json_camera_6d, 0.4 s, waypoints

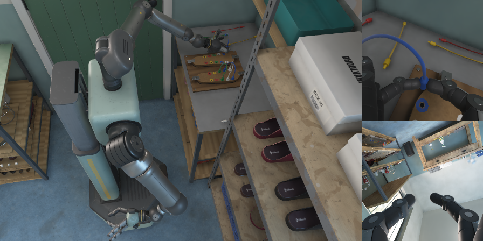R -361 503 1470, -100 8 -2, 7 64 -77, 22, tips 0 -21 145, 23 103 129, 0 19 147, -23 103 129. L 286 -452 1777, 82 1 58, 43 67 -61, 6, tips 0 14 129, 23 -84 143, 0 -10 132, -23 -77 146. Base. Camera 2089, 4 -54 -84
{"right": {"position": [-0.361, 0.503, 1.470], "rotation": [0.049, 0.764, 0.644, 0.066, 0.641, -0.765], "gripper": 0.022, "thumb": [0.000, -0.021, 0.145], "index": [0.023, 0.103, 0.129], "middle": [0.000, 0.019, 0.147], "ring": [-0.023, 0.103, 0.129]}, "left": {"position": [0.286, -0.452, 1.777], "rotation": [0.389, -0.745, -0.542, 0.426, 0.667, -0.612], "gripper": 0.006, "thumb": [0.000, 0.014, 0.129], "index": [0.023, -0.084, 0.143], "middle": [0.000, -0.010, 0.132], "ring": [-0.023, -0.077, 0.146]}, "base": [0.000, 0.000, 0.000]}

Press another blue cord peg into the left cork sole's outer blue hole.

{"right": {"position": [-0.361, 0.503, 1.469], "rotation": [0.050, 0.763, 0.645, 0.065, 0.641, -0.764], "gripper": 0.022, "thumb": [0.000, -0.021, 0.145], "index": [0.023, 0.103, 0.129], "middle": [0.000, 0.019, 0.146], "ring": [-0.023, 0.103, 0.129]}, "left": {"position": [0.283, -0.449, 1.776], "rotation": [0.382, -0.722, -0.577, 0.423, 0.692, -0.585], "gripper": 0.000, "thumb": [0.000, 0.003, 0.122], "index": [0.023, -0.089, 0.140], "middle": [0.000, 0.009, 0.118], "ring": [-0.023, -0.077, 0.146]}, "base": [0.000, 0.000, 0.000]}
